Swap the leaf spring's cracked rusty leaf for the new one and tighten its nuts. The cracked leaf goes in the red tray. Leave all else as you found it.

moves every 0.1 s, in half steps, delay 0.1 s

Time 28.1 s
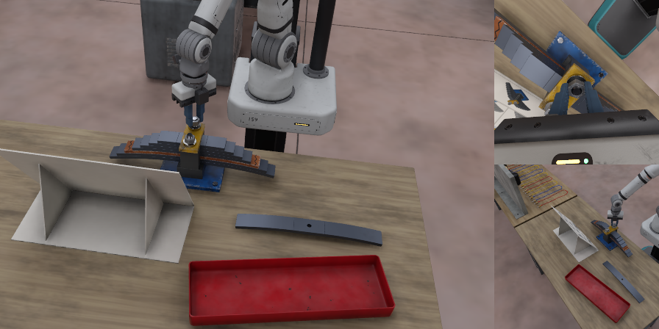C543 R477732541500600499572501569024e521614597

R500500500502378501500
R500500500503380499500
R500500500501380498500
R500500500501382498500
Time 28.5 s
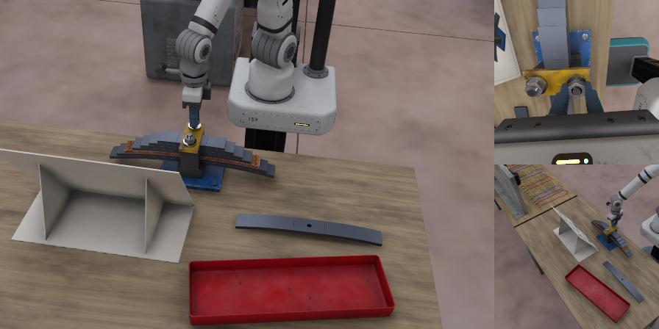C543 R477732541500600499497501600024e521614597

R500500500500396500500
R500500500500418500510
R500500500502452501500
hold
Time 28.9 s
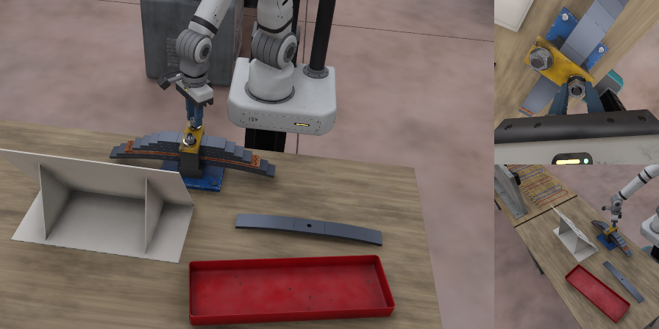C543 R477732541500600499436501577030e521614597

hold
R500500500501508498500
R500500500500546500500
R500500500500590500500
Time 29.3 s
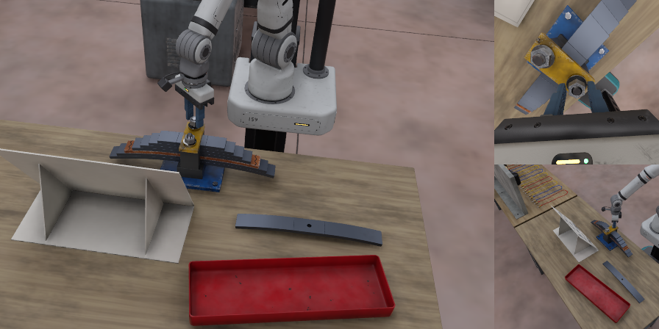C543 R477732541500600500437500578034e521614597

R502500501499614502500
R500500500499620502500
R500500500499620502500
R500500500500620500500
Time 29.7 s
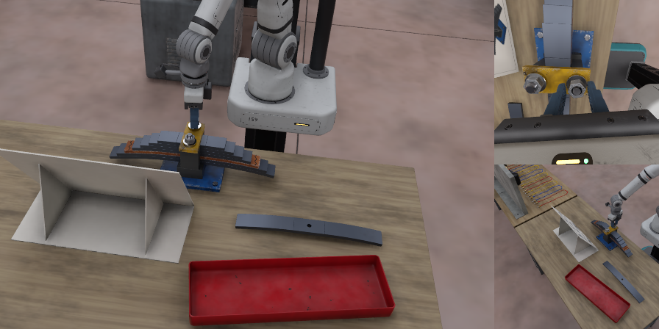C543 R477732540500600500509500600034e521614597

R500500500500620500500
R500500500500620500500
R500500500499620502500
R500498500499622502500
